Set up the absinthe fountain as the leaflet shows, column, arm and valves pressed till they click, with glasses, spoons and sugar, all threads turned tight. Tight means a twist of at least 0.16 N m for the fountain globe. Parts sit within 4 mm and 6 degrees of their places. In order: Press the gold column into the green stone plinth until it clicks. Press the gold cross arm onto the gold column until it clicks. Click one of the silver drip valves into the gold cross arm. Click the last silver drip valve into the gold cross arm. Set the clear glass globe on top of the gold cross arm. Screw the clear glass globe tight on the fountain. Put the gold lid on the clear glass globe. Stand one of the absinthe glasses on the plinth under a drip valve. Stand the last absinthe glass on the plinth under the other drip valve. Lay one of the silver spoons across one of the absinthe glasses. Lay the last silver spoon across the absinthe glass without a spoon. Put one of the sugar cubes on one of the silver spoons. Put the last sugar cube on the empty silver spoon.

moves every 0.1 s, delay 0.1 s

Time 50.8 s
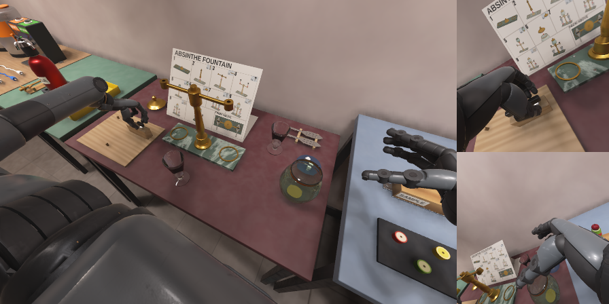C551 R572570302435534568570494571096t517487622i529606623m506607625r482607621e607579169 L407630393516598492454500411027t516475623i525432624m506431624r487459567e387561290

Lt500498500i500502500m500503500
Lt500495500i500504500m500505500
hold
Li500504500m500505500
Lt500497500i500504500m500505500
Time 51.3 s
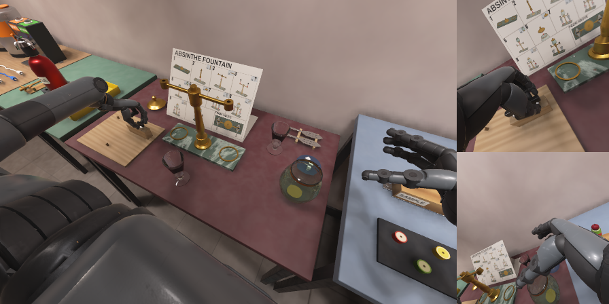C551 R572570302435534568570494571096t517487622i529606623m506607625r482607621e607579169 L407630393516598492454500411018t516470623i525435624m506436625r487459567e387561290

Lt500497500i500504500m500505500
Lt500497500i500504500m500505500
Lt500497500i500504500m500505500
Lt500496500i500505500m500501500
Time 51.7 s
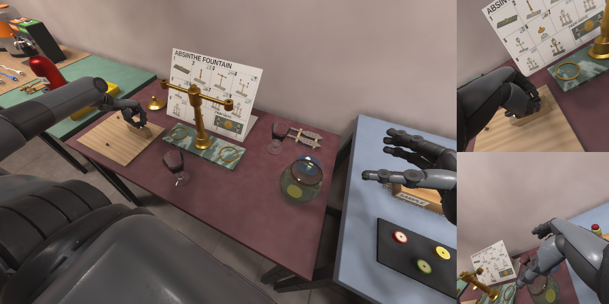C551 R572570302435534568570494571096t517487622i529606623m506607625r482607621e607579169 L407630393516598492454500411011t516468623i525440625m506441625r487459567e387561290

Lt501500500i500501500m500501499
Lt502481493i499509496m500510495r500500498
Lt505464482i499518492m500519490r500500497
Lt508452470i498525487m500525485
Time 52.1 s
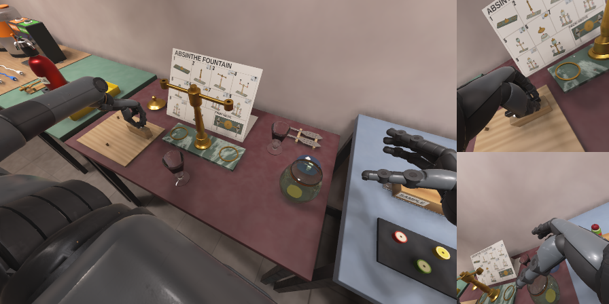C551 R572570302435534568570494571096t517487622i529606623m506607625r482607621e607579169 L407630393516598492454500411007t517466623i525442624m506443624r487459566e387561290

Lt508454471r500500497
Li498525487m500525484r500500497
Lm500526484
Lr500500497
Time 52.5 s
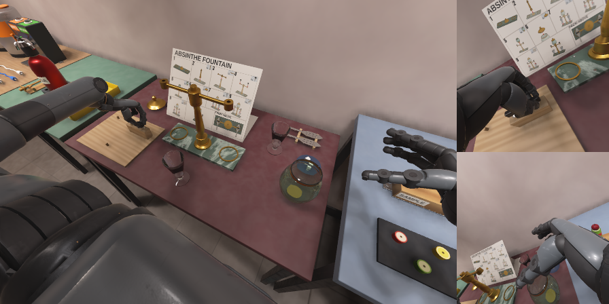C551 R572570302435534568570494571096t517487622i529606623m506607625r482607621e607579169 L408630393516598492454500411005t516464622i524442624m506442624r487459562e387562290

hold
hold
Li498526487r500499497
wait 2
L500492499
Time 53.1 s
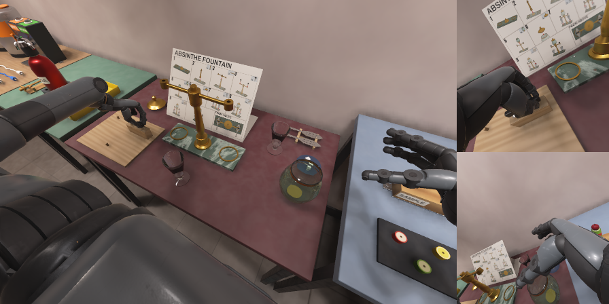C551 R572570302435534568570494571096t517487622i529606623m506607625r482607621e607579169 L408630393516598492454500411005t516464622i524442624m506442625r487459558e387562290

L499483499r500499499
L500473499e497485496
L501466498
L507459495
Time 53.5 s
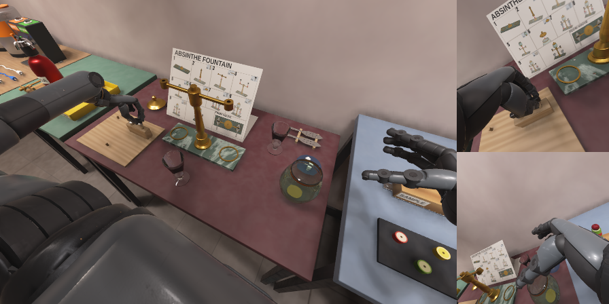C551 R572569302435534568570494571096t517487622i529606623m506607625r482607621e607579169 L407624392516598492454500411005t515464622i524442624m506442625r486458557e386558289

L513457490
L522459484
L528460480e495507482
L532463478e497518485
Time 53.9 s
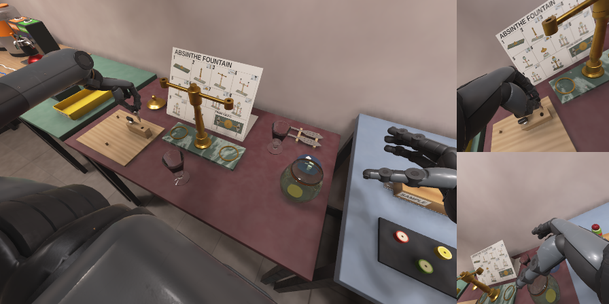C551 R572569302435534568570494571096t517487622i529606623m506607625r482607621e607579169 L413605389515598492454500411005t515464622i524442624m506442625r486457557e384553283

L535465478
L537469478e499510492
L539470479e501510499
L541471481500501499500e501505502
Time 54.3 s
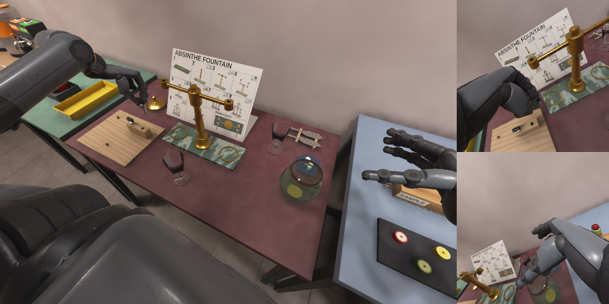C551 R572570302435534568570494571096t517487622i529606623m506607625r482607621e607579169 L427591379515599492454500411005t515464622i524442624m506442625r486457557e383559278

L543473482e501496506
L545475484t510455471e501491509
L546475486e503487515
L547476488e505483520
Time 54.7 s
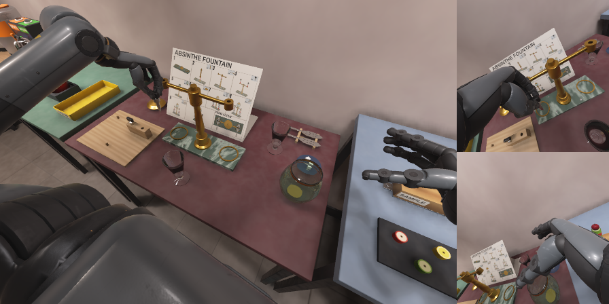C551 R572569302435534568570494571096t517487622i529606623m506607625r482607621e607579169 L446579371516598492454501411005t515464622i524442624m506442625r486457557e383559280

L548479490e506480522
L549480493
L550480495
L550483496500500500500
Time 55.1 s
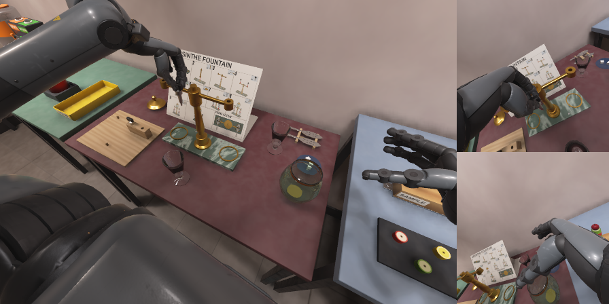C551 R572569302435534568570494571096t517487622i529606623m506607625r482607621e607579169 L466569367516598492454500411005t516464622i524442624m506443624r486457557e386550289

L551486497
L550490497
L547494498500500500500
L536498499
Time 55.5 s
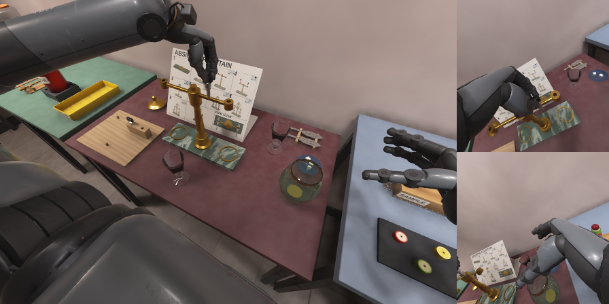C551 R572569302435534568570494571096t517487622i529606623m506607625r482607621e607579169 L488563365515598492454500411005t516464622i524442624m506443624r486457557e394536301

L523501499
L510500499
L503500500
hold
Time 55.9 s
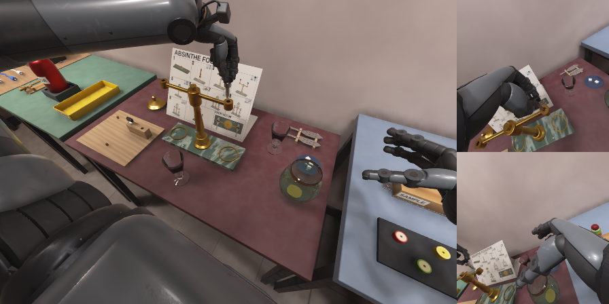C551 R572569302435534568570494571096t517487622i529606623m506607625r482607621e606579169 L500563365515599492454500411005t516464622i524442624m506443624r486457557e400527305

hold
hold
L500502500501501499500
L500505500501502498500
L500506500
